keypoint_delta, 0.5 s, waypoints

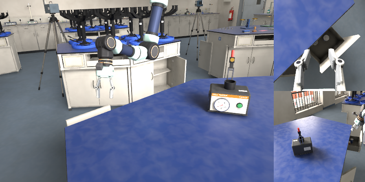R -159 362 830, -6 92 -38, -100 -4 7, 48. Base. Camera 608, -2 39 92, 100 4 0

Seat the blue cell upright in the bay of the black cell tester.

R467602491494490477496496493 B500500500
